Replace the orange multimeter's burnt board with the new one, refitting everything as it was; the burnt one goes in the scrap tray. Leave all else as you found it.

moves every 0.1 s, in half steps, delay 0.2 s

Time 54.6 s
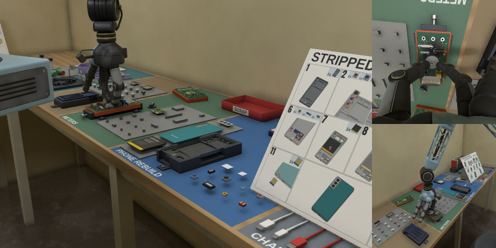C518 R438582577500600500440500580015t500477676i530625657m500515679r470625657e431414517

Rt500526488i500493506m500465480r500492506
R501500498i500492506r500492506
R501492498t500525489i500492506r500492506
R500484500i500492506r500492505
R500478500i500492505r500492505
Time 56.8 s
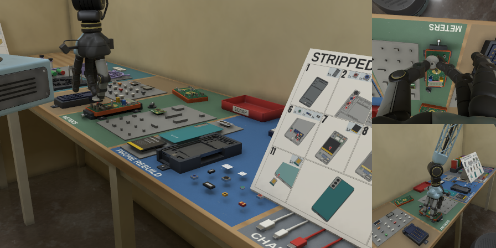C518 R428573563500600500440500580014t500479676i530596676m500516679r470594676e424403506

R476542466
R490558487
R500558500
R502546501
R500528500
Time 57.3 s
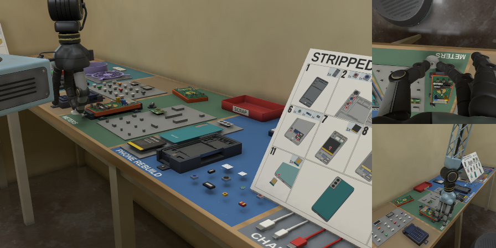C518 R418581549500600500440500580014t500479676i530596676m500516679r470594676e418404509

R500518500
R500508500
hold
hold
R501500498t500523490i500502499m500468483r500503499
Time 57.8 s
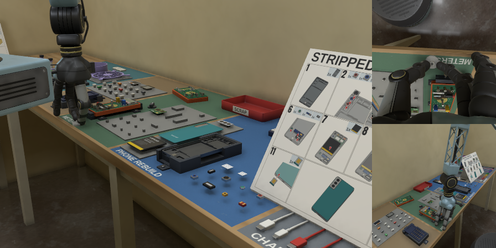C518 R418588549500600500440500580014t500479676i530596676m500516678r470594676e418409515

Rt500513495i500513493m500482491r500514493
R500498500t500501499i500521487m500500498r500520489
R500496500t500497500i500519488m500506500r500521487
R500488500t500496500i500516489m500507500r500517488
R501474498i500511491m500506500r500512490
R502446501t500498500m500503500
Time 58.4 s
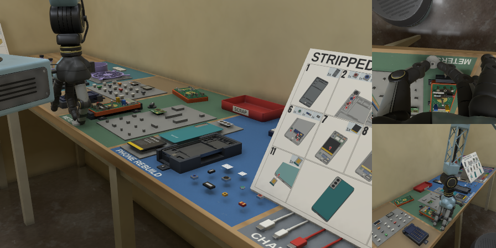C518 R418588549500600499440501580017t500478676i530615664m500519678r470615665e418408515

R503424503m500501500
R507430518m500499500
R513452532
R514482534e502498496
R512498523
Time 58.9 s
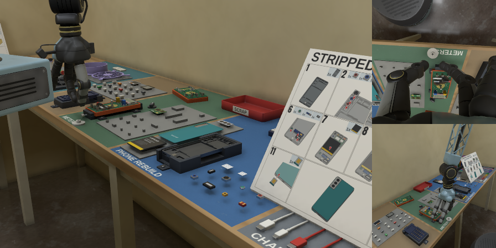C518 R419573551500600500440500580024t500475676i530624657m500523678r470624657e418400503

R505504509
hold
hold
R499500502
Rm500501500
